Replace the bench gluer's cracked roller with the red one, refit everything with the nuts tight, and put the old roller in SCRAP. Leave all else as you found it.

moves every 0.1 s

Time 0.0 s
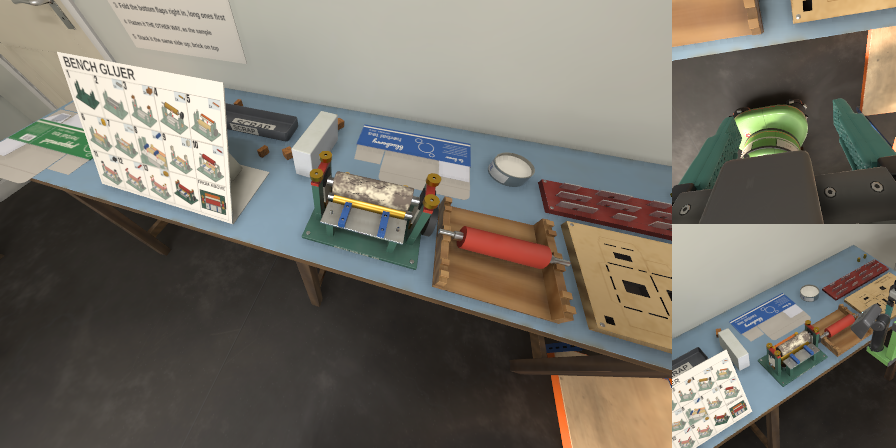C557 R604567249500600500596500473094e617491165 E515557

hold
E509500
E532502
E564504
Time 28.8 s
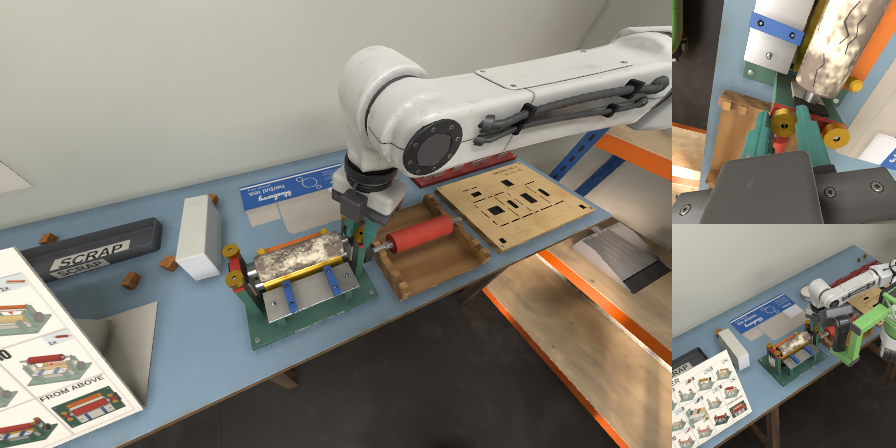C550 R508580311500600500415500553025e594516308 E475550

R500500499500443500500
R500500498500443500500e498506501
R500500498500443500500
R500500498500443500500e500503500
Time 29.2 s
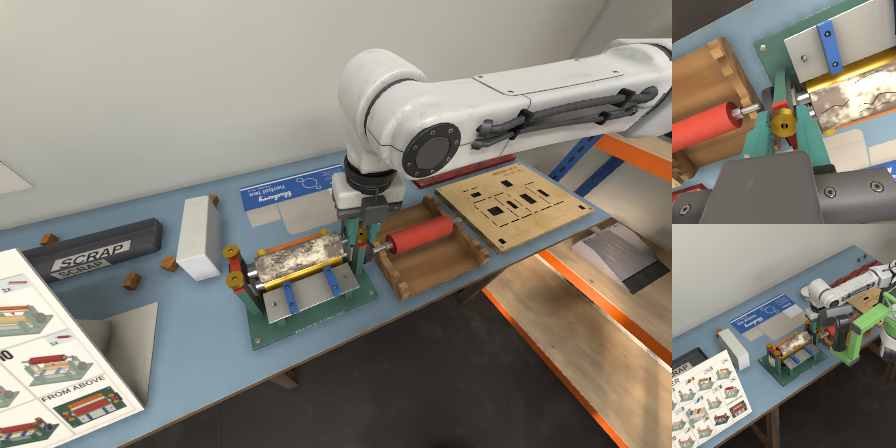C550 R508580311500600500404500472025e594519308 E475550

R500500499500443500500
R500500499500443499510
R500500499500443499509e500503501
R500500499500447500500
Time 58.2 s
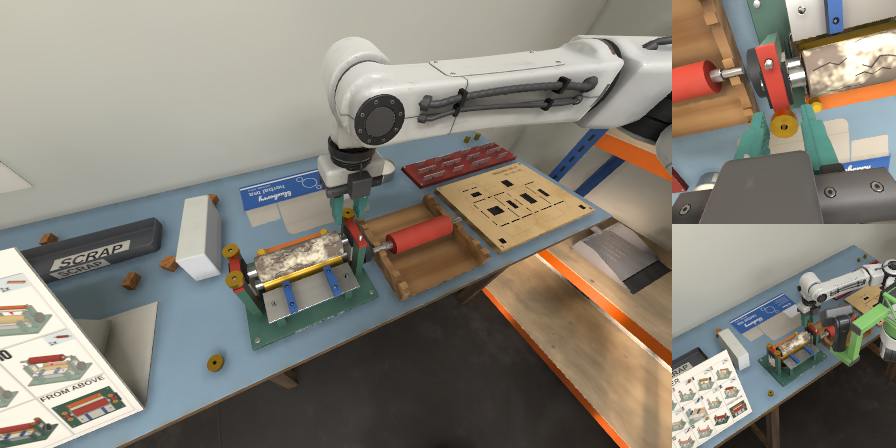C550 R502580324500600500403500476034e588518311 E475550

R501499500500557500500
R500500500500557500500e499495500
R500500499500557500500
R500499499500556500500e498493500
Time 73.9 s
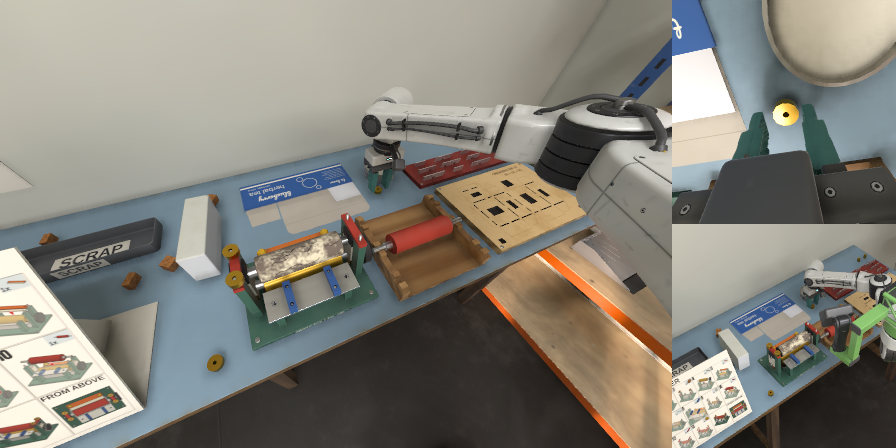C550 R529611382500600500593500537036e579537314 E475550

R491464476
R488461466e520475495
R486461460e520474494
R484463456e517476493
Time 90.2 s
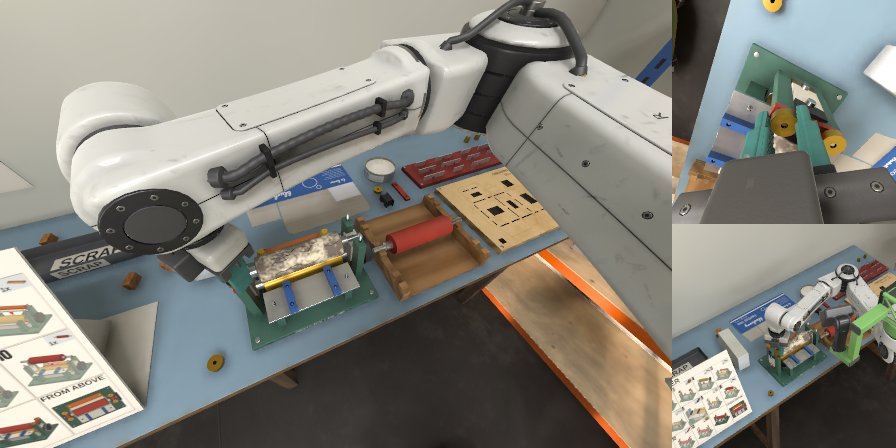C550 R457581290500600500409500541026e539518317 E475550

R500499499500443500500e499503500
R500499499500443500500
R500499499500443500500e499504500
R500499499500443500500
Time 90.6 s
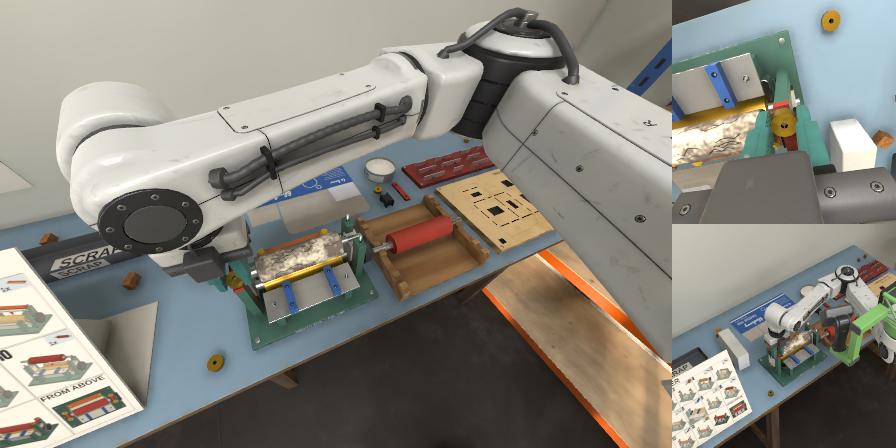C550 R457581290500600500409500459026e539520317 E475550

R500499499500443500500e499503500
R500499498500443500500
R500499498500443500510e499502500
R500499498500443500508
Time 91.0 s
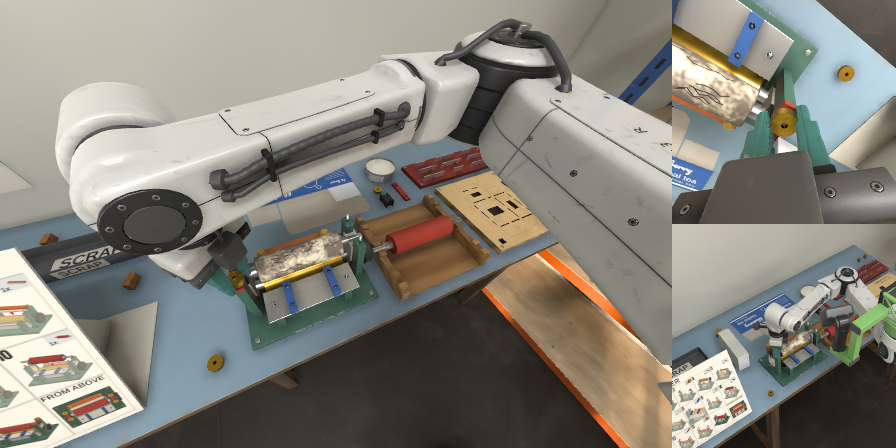C550 R456581290500600500469500405026e538522317 E475550

R500499499500447500500
R501499499500466500500e500501500
hold
hold
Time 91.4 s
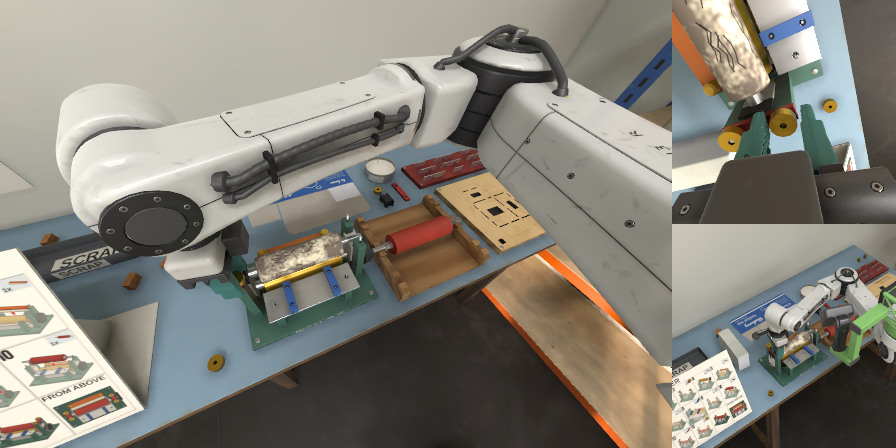C550 R457581290500600500519500402034e538523318 E475550

R500500500
R500500500500500500500
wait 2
R500499500500523500500
R500499500500546500500e500497500
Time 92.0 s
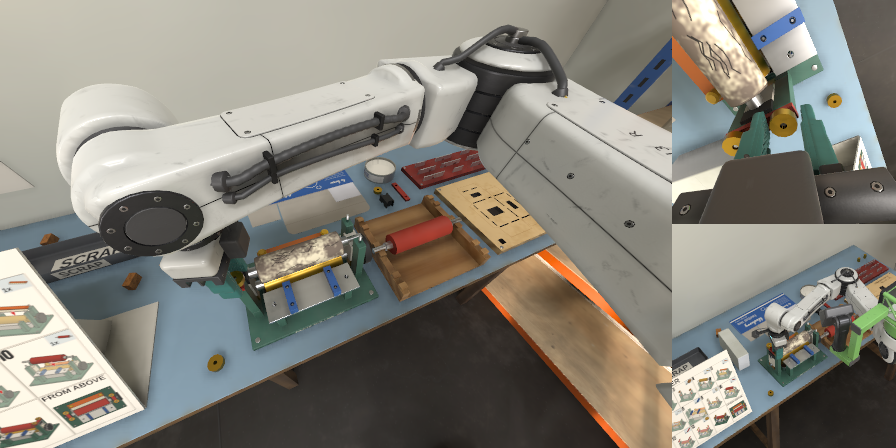C550 R457581290500600500497500400034e538523318 E475550

R500500500500556500500
R500500500500557500500e501496500
R500500500500557500500
R501499500500556500500e499493499
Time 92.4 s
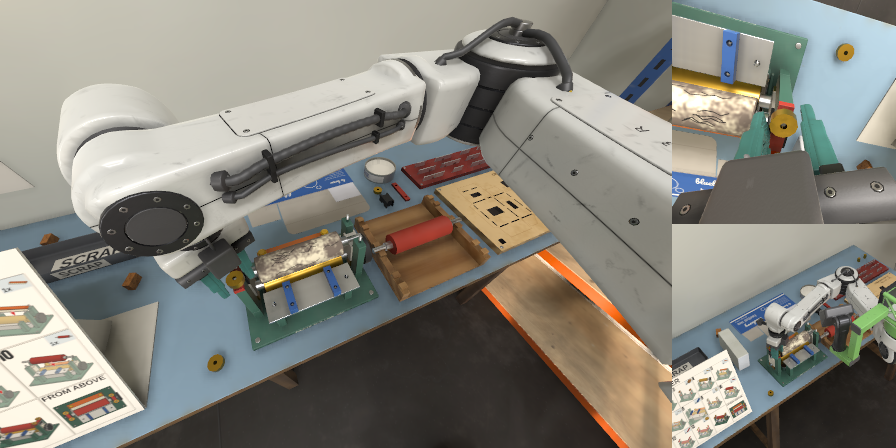C550 R457581290500600500424500435034e538521317 E475550

R500500500500556500500
R500500500500557500500
R500499500500557500500e498495499
R500499499500556500500
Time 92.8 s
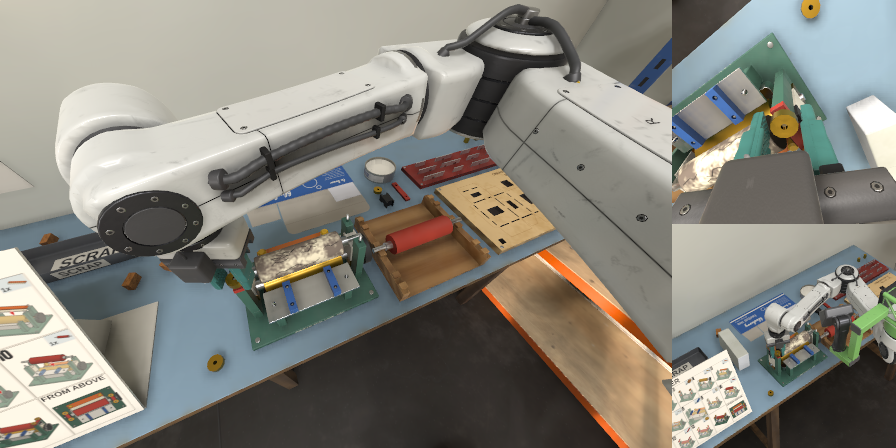C550 R457581290500600500401500512034e538519317 E475550

R500499500500556500500e499493499
R501500500500557500500
R501500500500557500500
R500500500500556500500e499493499
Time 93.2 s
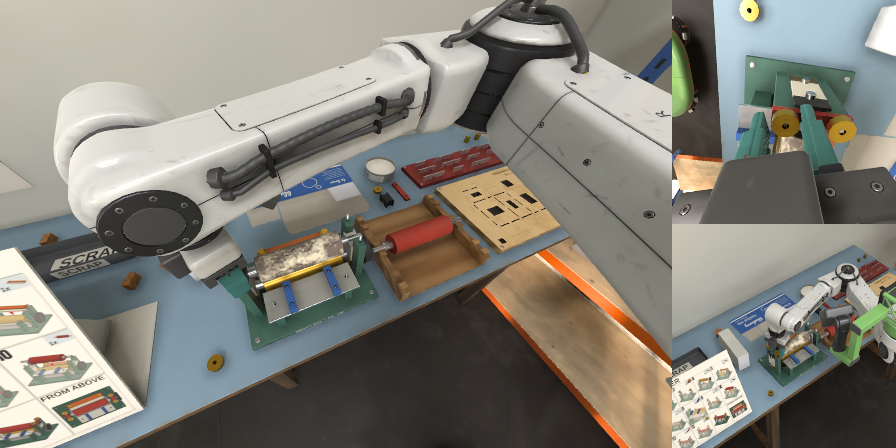C550 R457581290500600500442500581034e538517317 E475550

R500500500500556500500
R500499500500557500500
R500500500500557500500e499494499
R500499500500557500500
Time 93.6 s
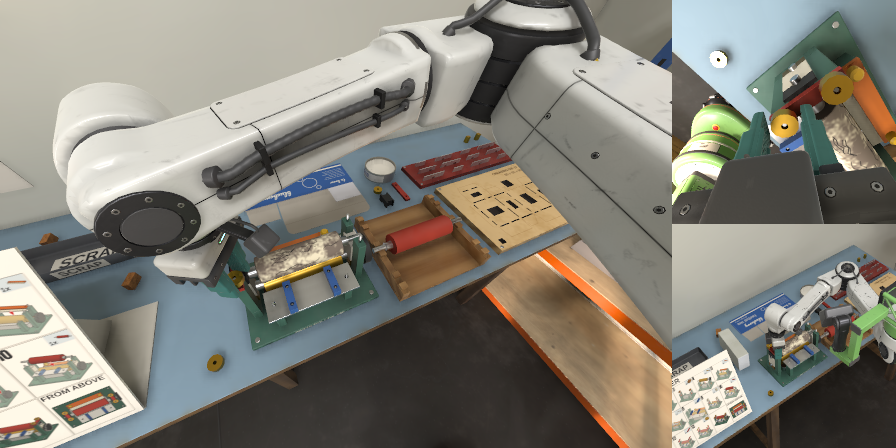C550 R457581290500600500521500598034e538514317 E475550

R500499499500556500500
R501500500500556500500e500493499
R501500500500557501500
R500499500500557501500e501492499
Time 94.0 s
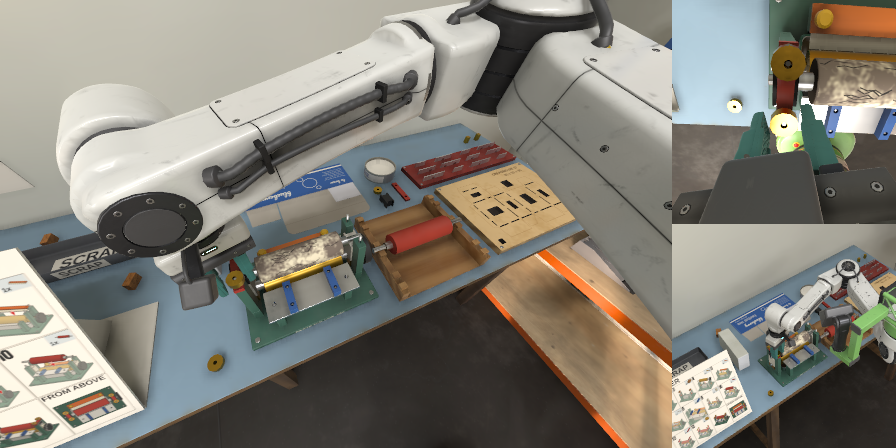C550 R457581290500600500587500550034e538512316 E475550

R500499500500556500500
R500499500500556500500e499491498
R500500500500557500500
R500500499500553500466
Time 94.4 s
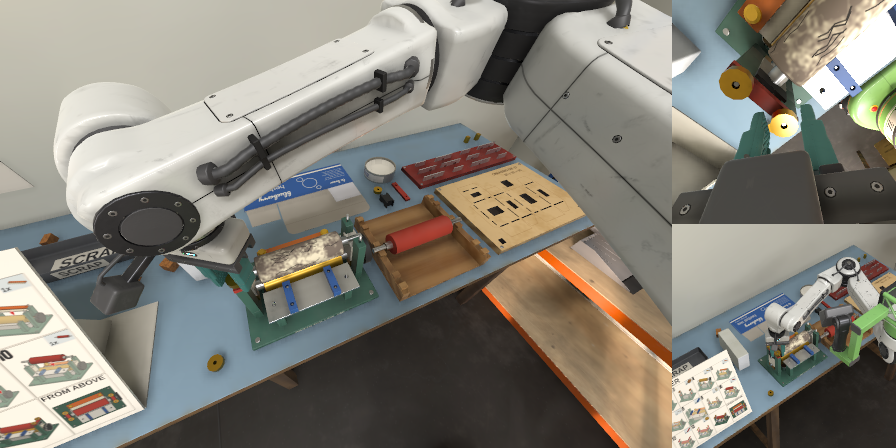C550 R457581290500600500595500470034e538509316 E475550

R500500500500534500500
R501500500500511500500
R500499500500481500500e500500500
R500499500500456500500
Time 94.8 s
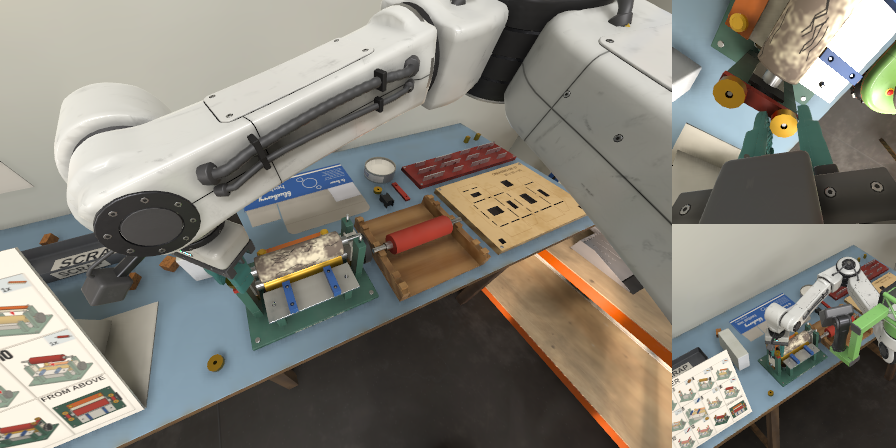C550 R457581290500600500596500471026e538508316 E475550

R500499499500445500500e500505501
R501499499500443500500
R501499499500443500500
R501499499500443500500e501506501
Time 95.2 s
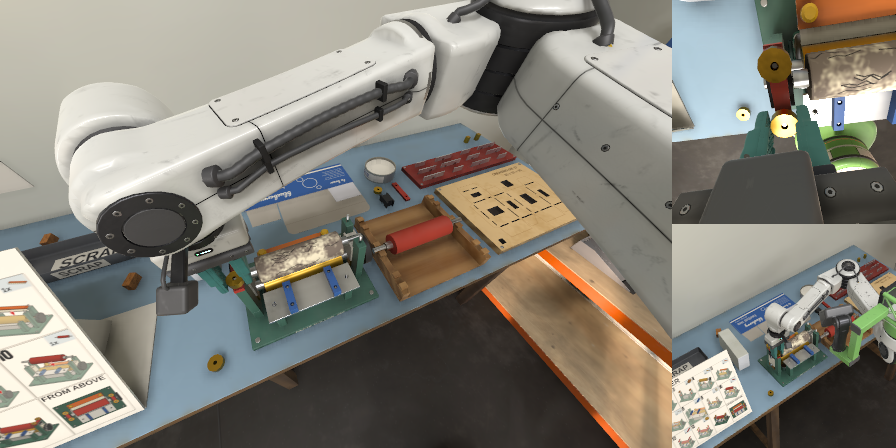C550 R457581290500600500586500551026e538512316 E475550

R501499499500443500500
R501499499500443499500e500505501
R501499499500443499500
R501499499500443499500e501504501
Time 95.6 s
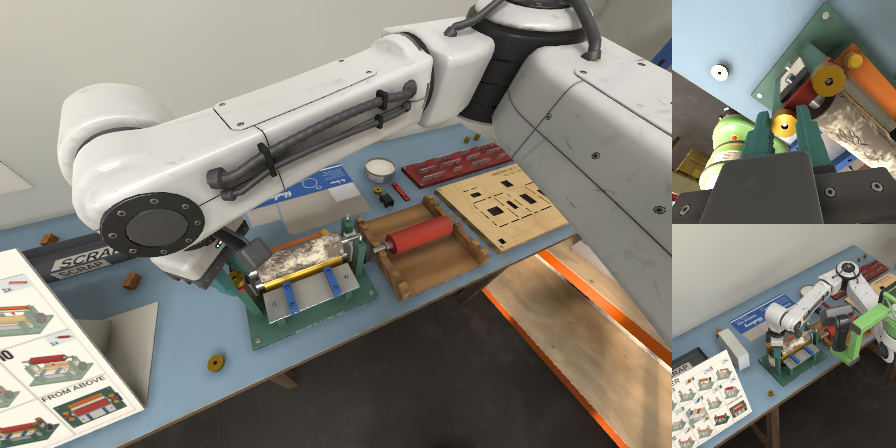C550 R457581290499600500520500598026e539515317 E475550

R501499499500443499500
R501499499500443499500e499503500
R501499499500444499500
R501499500500444500500
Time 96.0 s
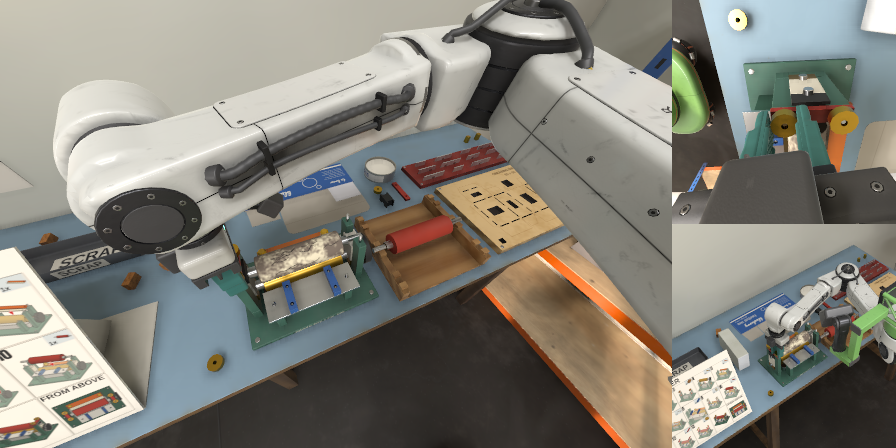C550 R457580290500600500441500581026e539516317 E475550

R501499500500443500500e501505501
R501499500500443500500
R501499500500443500500e500502500
R501499500500443500500
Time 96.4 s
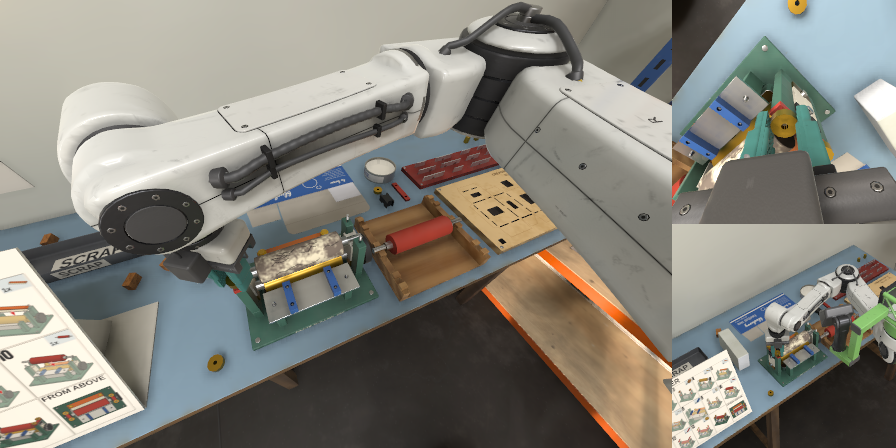C550 R457580290500600500400500510026e539519317 E475550

R501499500501443500500e499504500
R501499500501443500500
R501499500500443500500e500501500
R501499500500443500500
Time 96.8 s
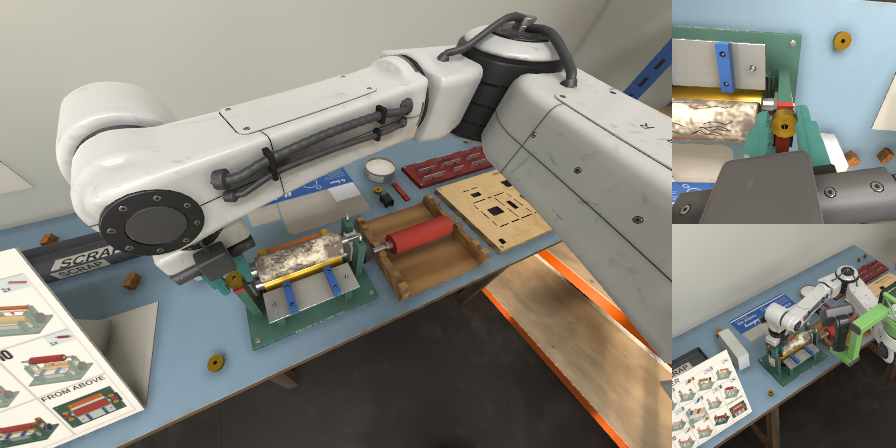C550 R457580290500600500426500433026e539520317 E475550

R500499500500443500500
R500499500500444500510e499503500
R500499500500444500508
R500499500500447500500
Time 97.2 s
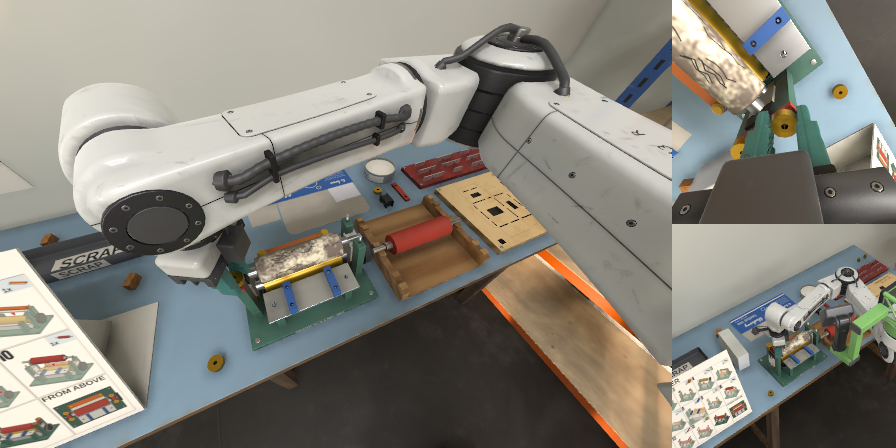C550 R457581290500600500499500400025e539522318 E475550

R501499500500466500500
R500499499500487500500
hold
R500500500
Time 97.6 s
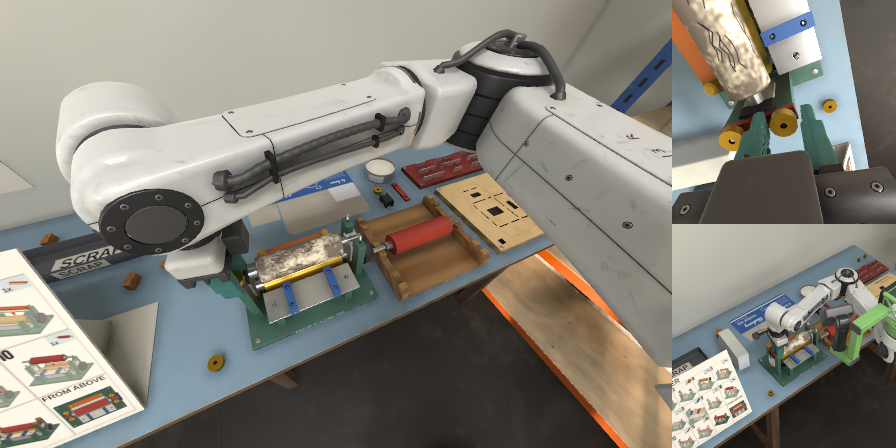C550 R457580290500600500520500402033e539524318 E475550

hold
hold
hold
R500500500500523500500e498494499
R500500500500546500500
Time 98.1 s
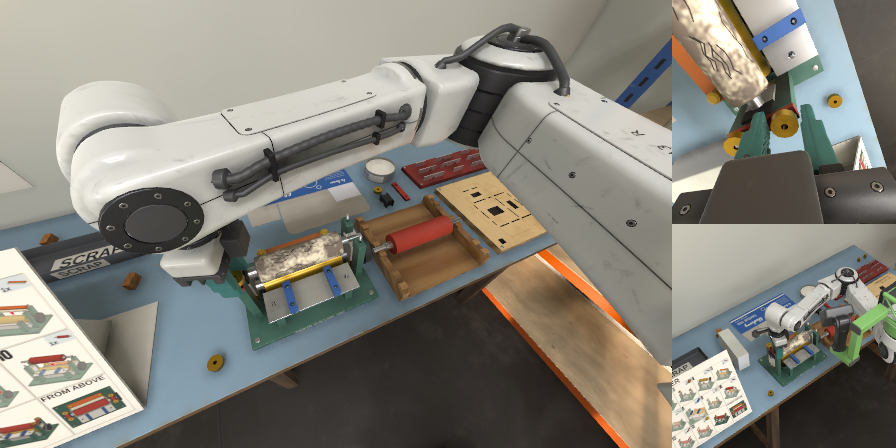C550 R457580290500600500497500400034e539522318 E475550

R500499499500556500500
R500499499500557500500e500496500
R500500499500557500500
R500500500500556500500e501495500
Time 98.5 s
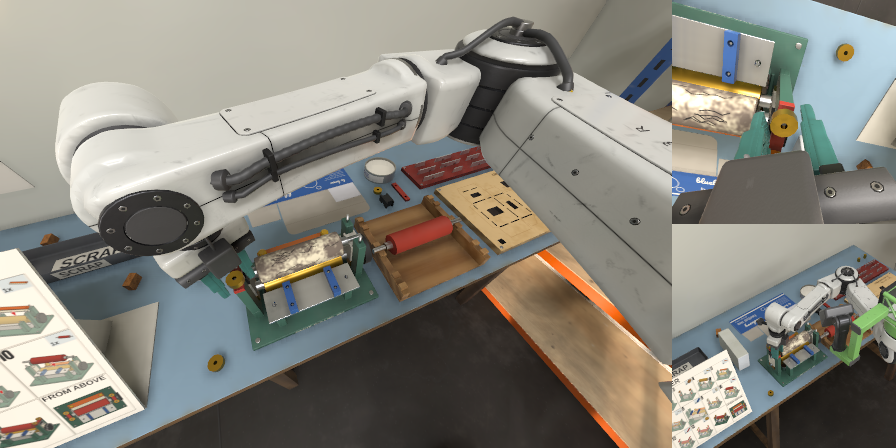C550 R457581290500600500424500435034e539521318 E475550

R501500500500556500500
R501499500500557500500e499493499
R500500500500557500500
R500500500500557500500
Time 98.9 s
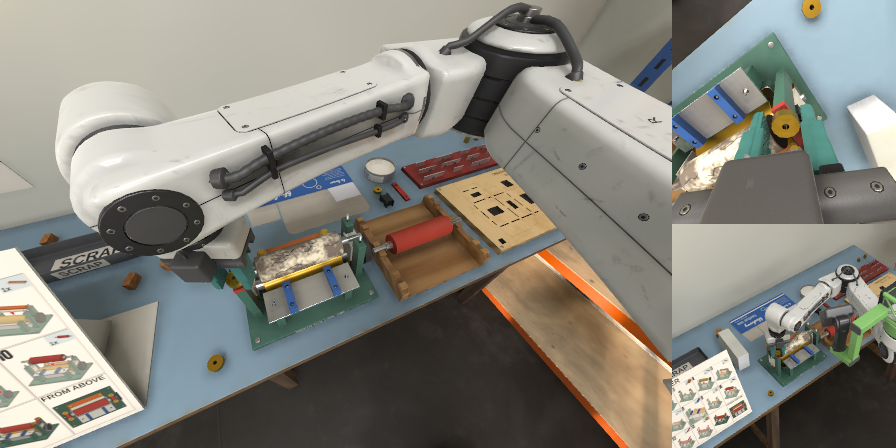C550 R457580290500600500401500512034e539519317 E475550

R500500500500556500500e501495500
R500499500500556500500
R500499500500557500500e499493499
R500500500500557500500
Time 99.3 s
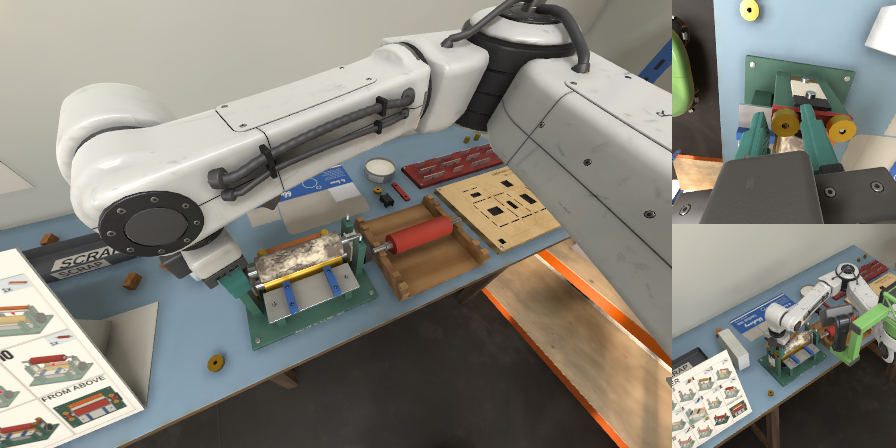C550 R457581290500600500442500582034e539517317 E475550

R500500500500556500500e499494499
R500500500500556500500
R500500500500557500500e499494499
R500500499500557500500
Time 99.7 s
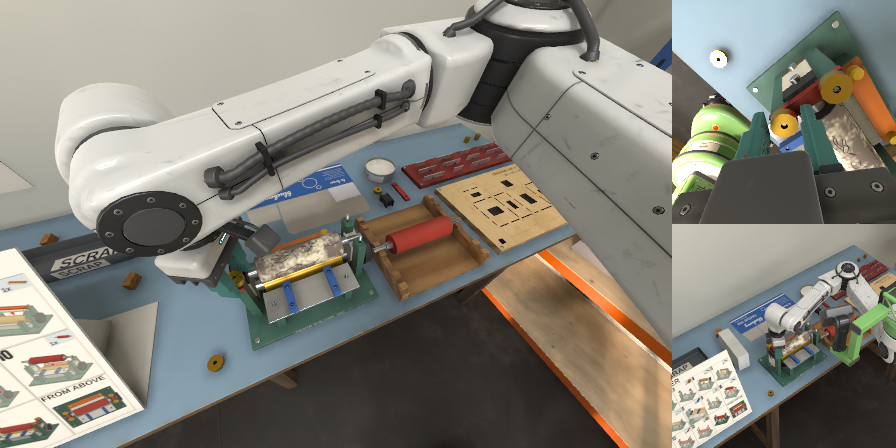C550 R457581290500600500521500598034e538515317 E475550

R500499499500557500500e500493499
R500499500500556500500
R500499500500556500500e500493499
R500500500500557501500
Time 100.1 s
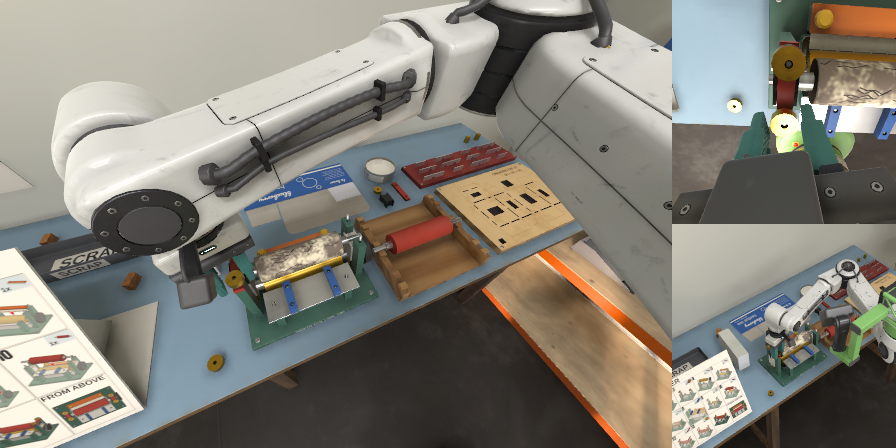C550 R457580290500600500587500550034e538512316 E475550

R500500500500557501500e501493499
R501500500500557500500
R500499500500556500500e498492498
R500500500500553500466
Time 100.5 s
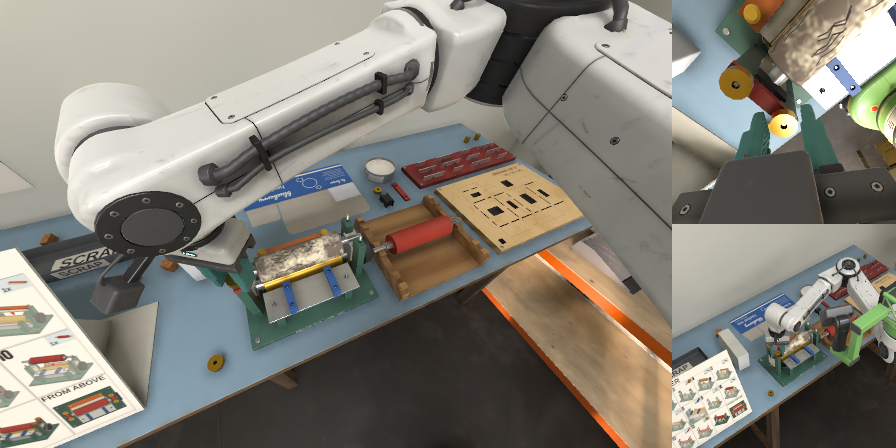C550 R457581290500600500595500470034e538509316 E475550

R500500500500535500500
R500500500500511500500
R500499499500480500500e500500500
R500499499500456500500
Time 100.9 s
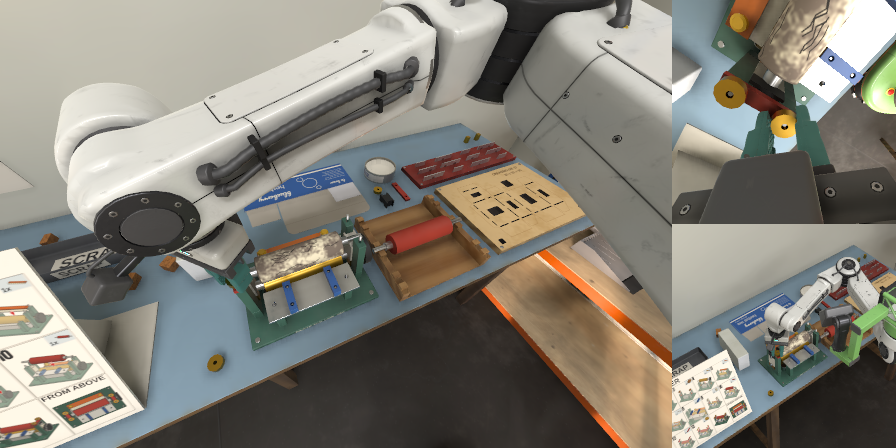C550 R457581290500600500595500470024e538509316 E475550

R501499499500445500500e500506501
R501499499500443500500
R501499499500442500500e501505501
R501499499500442500500
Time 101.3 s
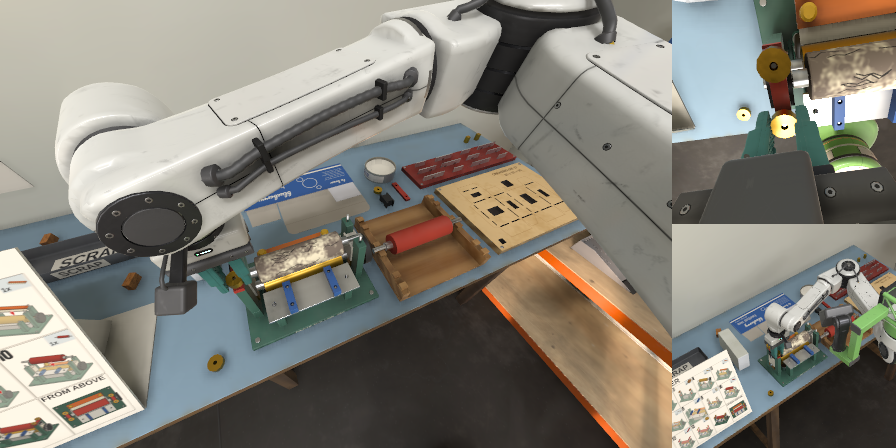C550 R457581290500600500586500550024e538511316 E475550

R501499499500442500500
R501499499500443500500e500507501
R501499499500443500500
R501499499500442500500e499504500
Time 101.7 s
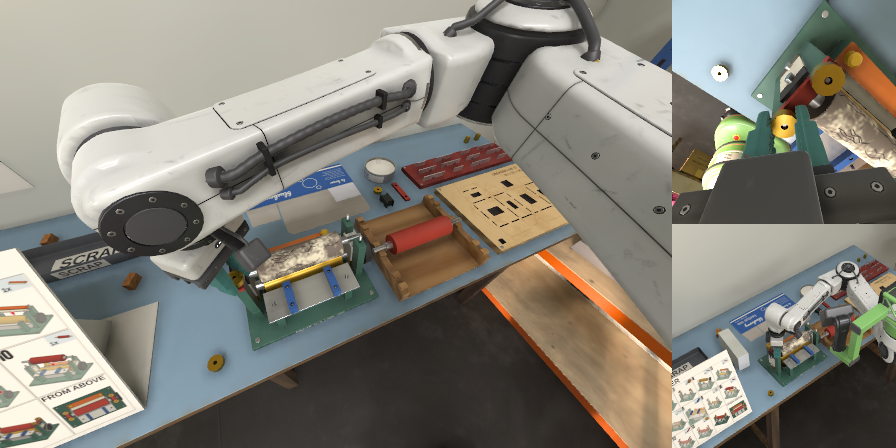C550 R457581290500600500521500598024e539515317 E475550

R501499499500442500500
R501499499500442500500e501505501
R501499499500442500500
R501499499500442500500e499503500
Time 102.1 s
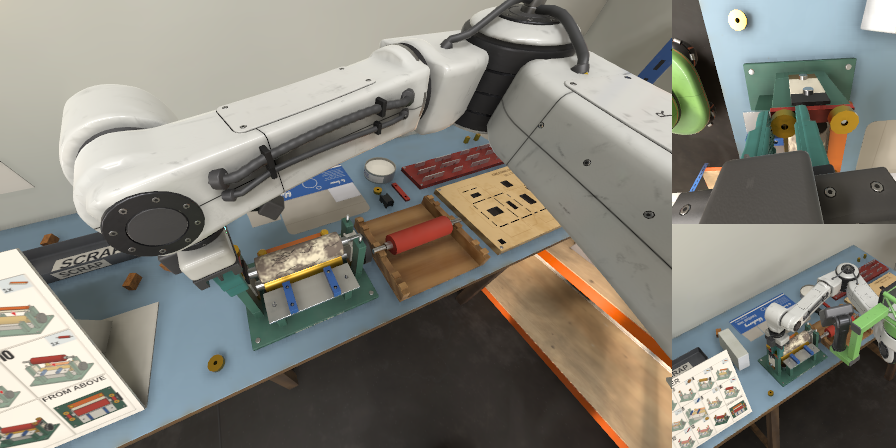C550 R457581290500600500441500581024e539517317 E475550

R501499500500443500500
R501499500500443500500
R501499500500442500500e499504500
R501499499500442500500
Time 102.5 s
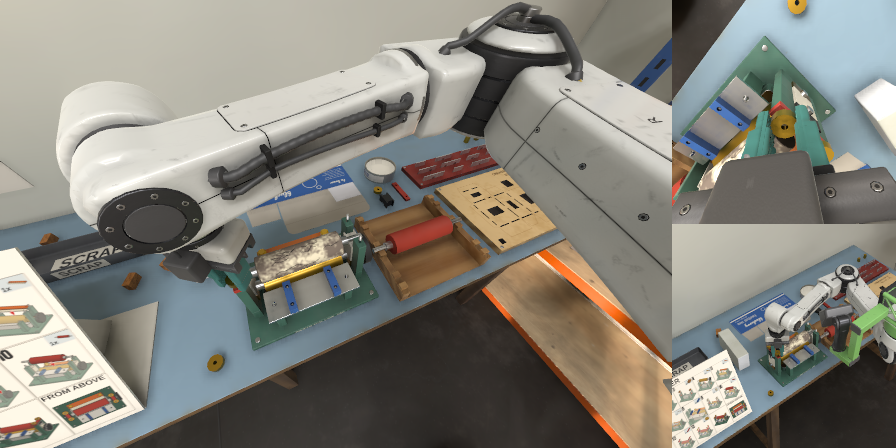C550 R457580290500600500401500510024e539519317 E475550

R501499499500443500500e499503500
R501499500500443500500
R501499500500443500500e499504500
R501499500500444500500
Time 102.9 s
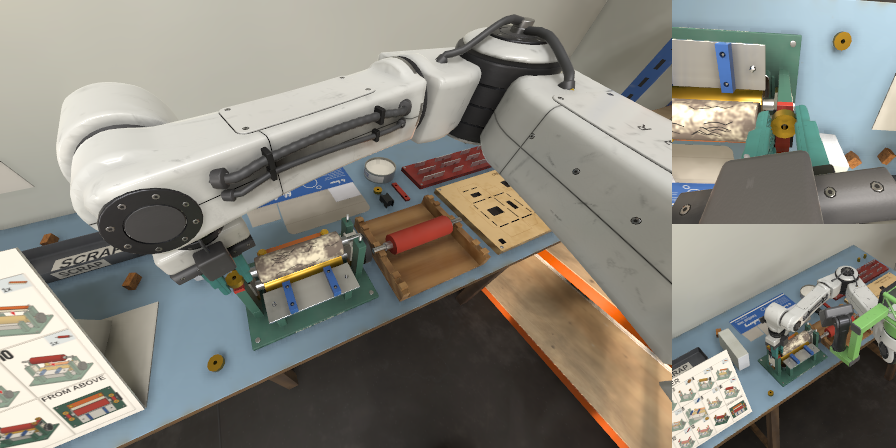C550 R457581290500600500426500433024e539521317 E475550

R501499499500444500500e500501500
R501499499500443500510
R501499499500443500500
R501499499500447500500e500502500
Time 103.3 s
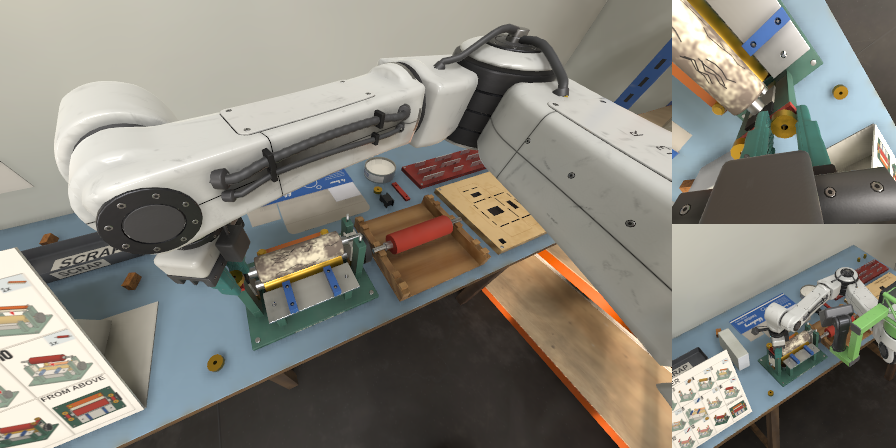C550 R457580290500600500499500400030e538523318 E475550

R500499499500466500500
R500499500500487500500
hold
R500500500
hold
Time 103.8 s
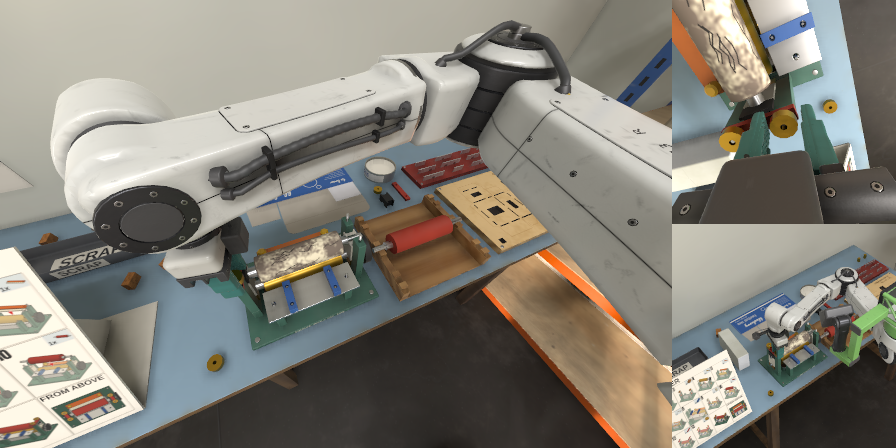C550 R457580290500600500519500402034e538522318 E475550

hold
hold
R500499500500523500500
R500499500500546500500
R500500500500556500500e501495500
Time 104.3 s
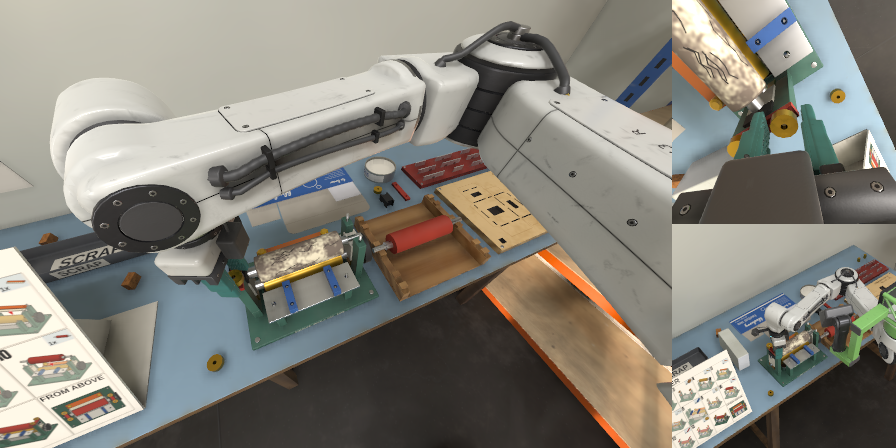C550 R457580290500600500487500401034e538522318 E475550

R500500500500556500500
R500499500500556500500
R500500500500557500500e501496500
R501500500500557500500
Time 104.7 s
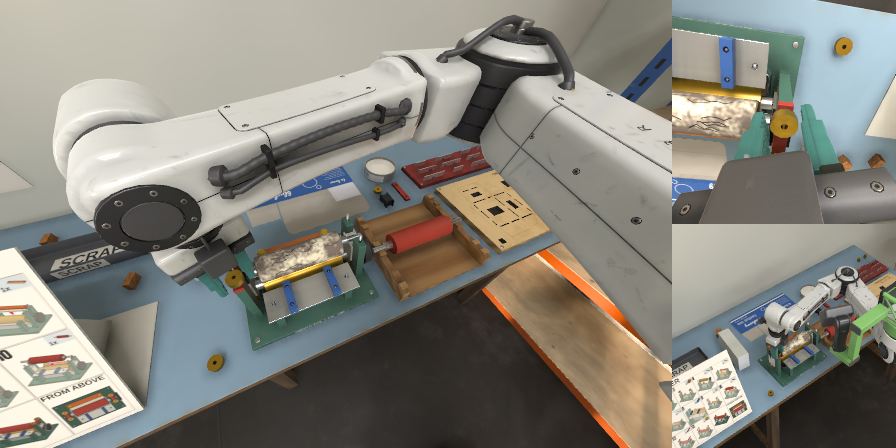C550 R457580290500600500418500443034e539521317 E475550

R501500500501557500500e501495500
R500500500500556500500
R499499499500556500500e498493499
R500499500500557500500
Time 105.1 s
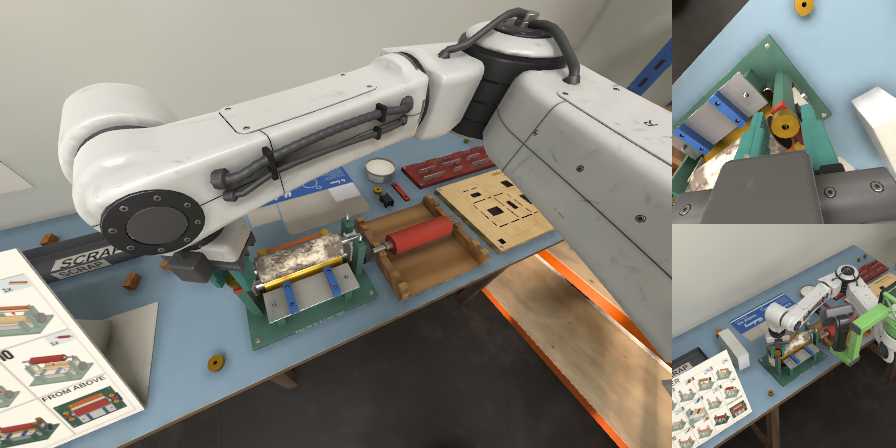C550 R457581290500600500402500522034e539519317 E475550

R500499500500557500500e499493499
R500500500500557500500
R500500500500556500500
R501500500500556500500e499495499
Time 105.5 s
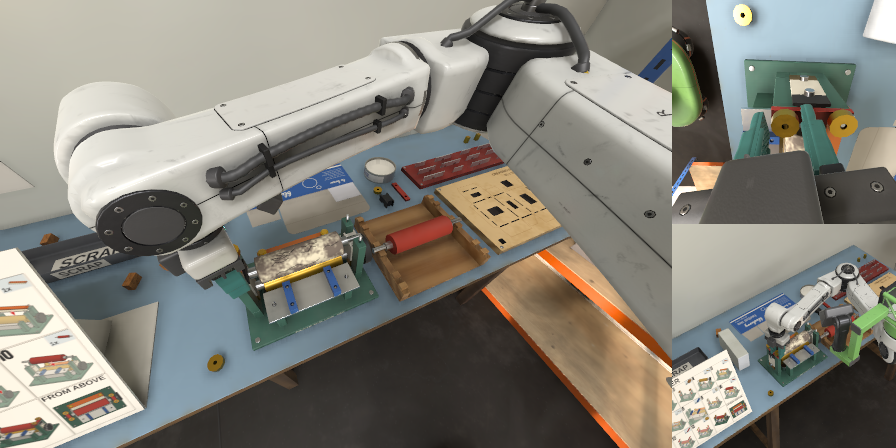C550 R457580290500600500451500587034e538517317 E475550

R501499500500557500500
R500499500500557500500e500492499
R500500499500556500500
R500500499500556500500e500493499
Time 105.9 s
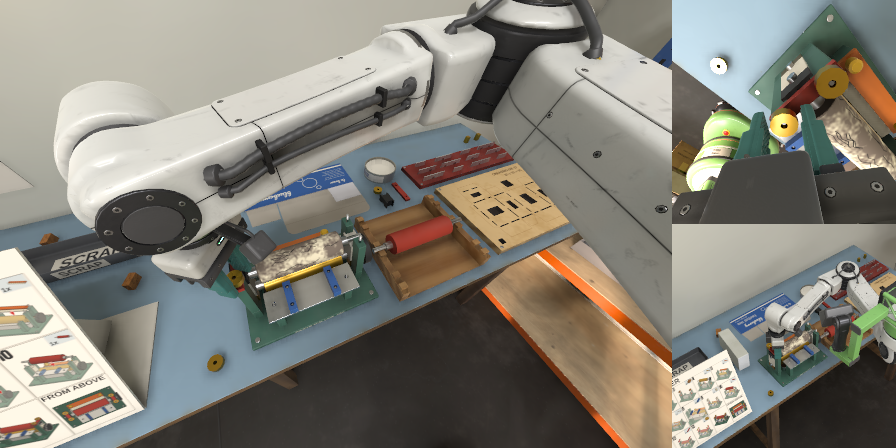C550 R457580290500600500531500595034e538514317 E475550

R500499500500557500500
R500499500500557500500e500493499
R500500500500556500500
R500500500500556500500e501492499
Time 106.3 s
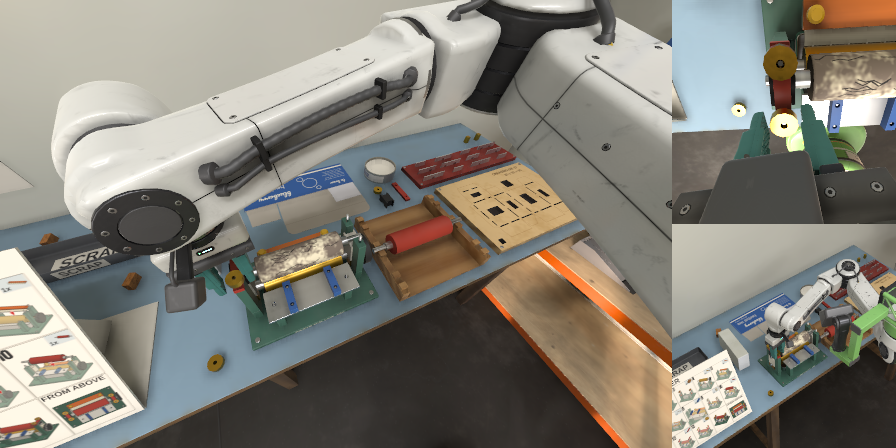C550 R457580290500600500591500541034e538511316 E475550

R500499500500557501500
R500499499500557501500
R500500500500553500466e499491498
R500500500500534500500
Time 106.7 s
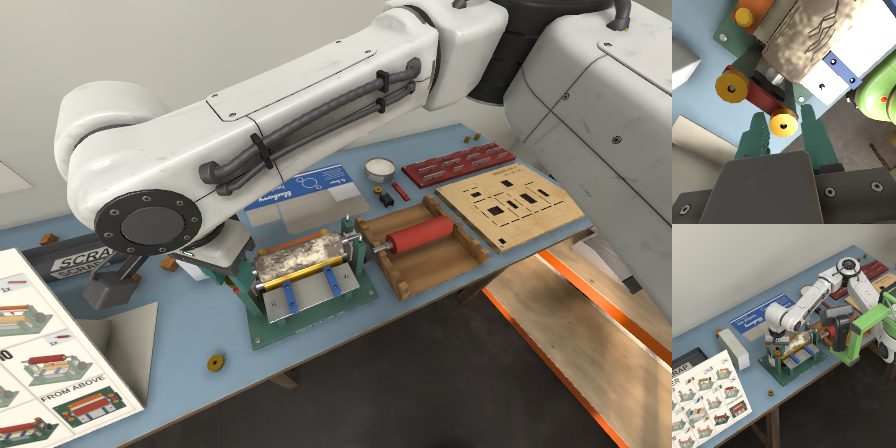C550 R457580290500600500592500461034e538508316 E475550

R500499500500511500500
R500500500500481500500
R500499500500456500500
R500500500500445500500e502507502
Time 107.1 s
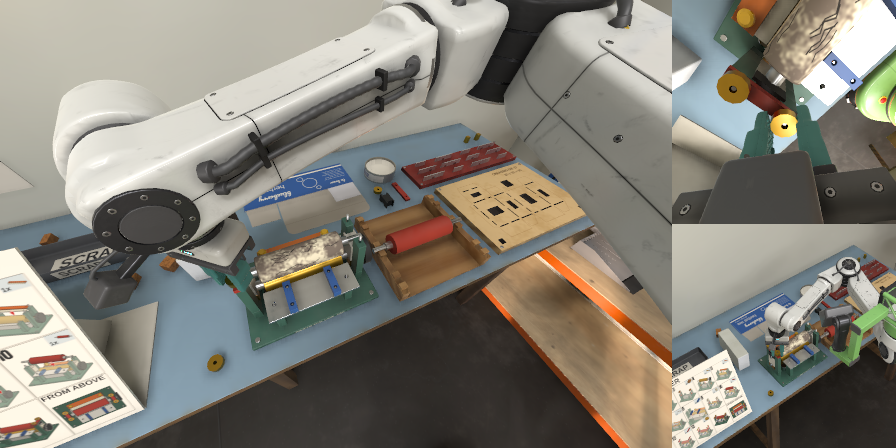C550 R457580290500600500598500480026e538509316 E475550

R501500499500443500500
R501500499500443500500
R501500499500443500500e500507501
R501500499500443500500
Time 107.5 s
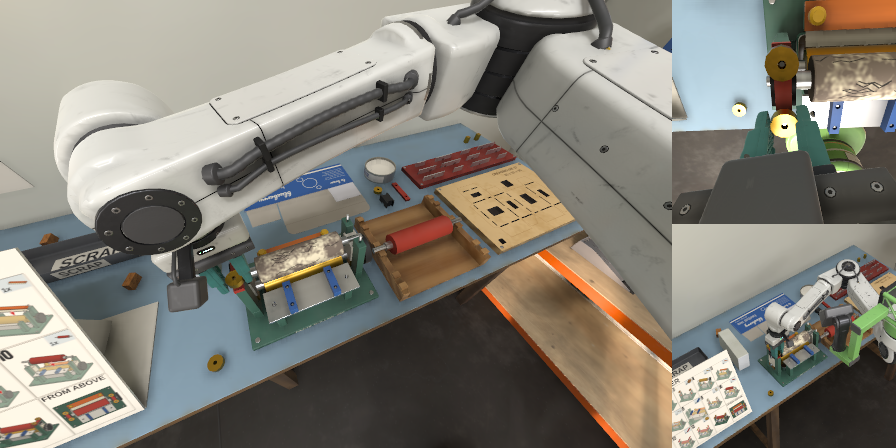C550 R457580290500600500580500560025e538512316 E475550

R501500499500443500500e501506501
R501499499500443499500
R501499499500443499500e500506501
R501499499500443500500e501505501
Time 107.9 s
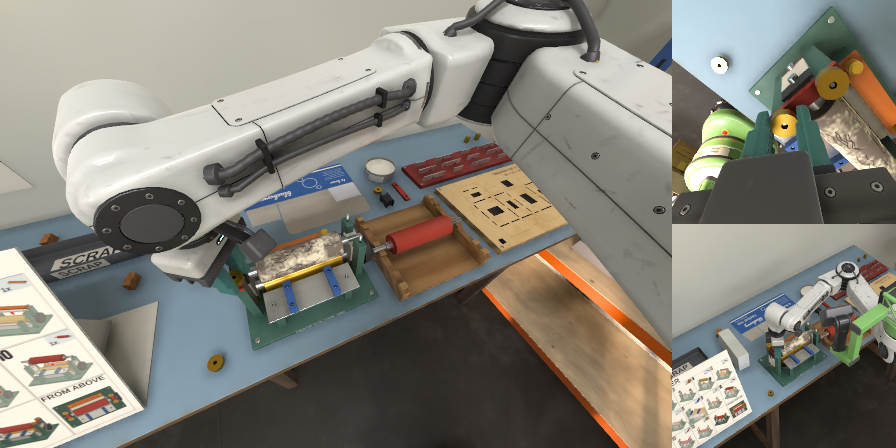C550 R457580290500600500510500600025e539515317 E475550

R501499499500443500500
R501499499500444500500e499504500
R501499499500444500500
R501499500500443500500e499504500
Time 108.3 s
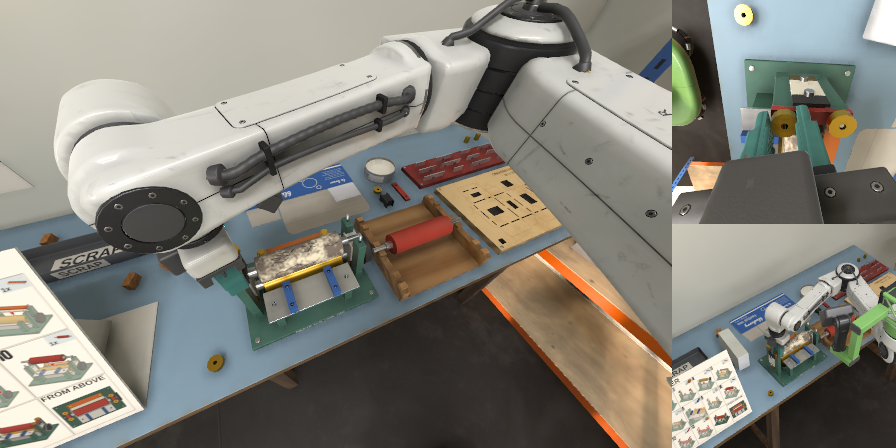C550 R457580290500600500433500574025e539517317 E475550

R501499500500443500500
R501499499501443500500e499503500
R501499499501443500500
R501499499500443500500e499504500
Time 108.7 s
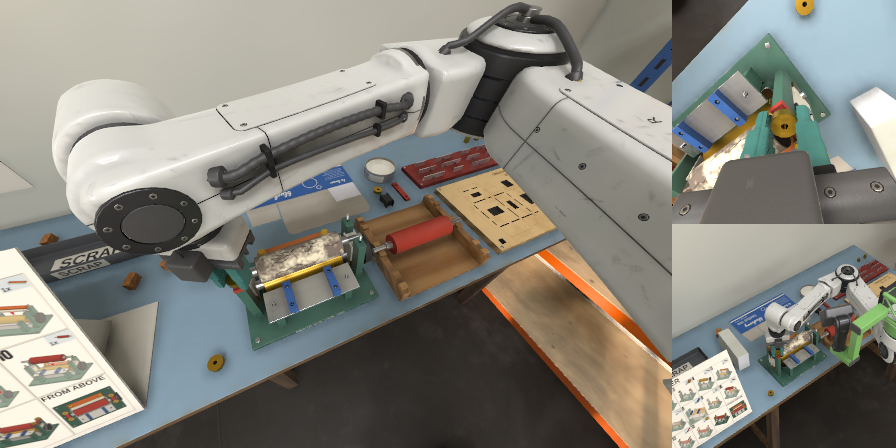C550 R457580290500600500400500500025e539519317 E475550

R501499499500443500500
R501499499500443500500e500502500
R501499499500443500500
R501499499500443499500
